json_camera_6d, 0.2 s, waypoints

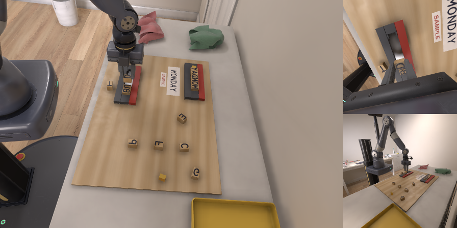R -155 -139 816, -10 60 79, 99 8 6, 27. Camera 647, 10 -60 -79
{"arm": {"position": [-0.155, -0.139, 0.816], "rotation": [0.031, -0.796, 0.604, 0.995, 0.083, 0.059], "gripper": 0.027}}

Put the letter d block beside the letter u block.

{"arm": {"position": [-0.156, -0.136, 0.819], "rotation": [0.039, -0.795, 0.605, 0.994, 0.090, 0.054], "gripper": 0.019}}
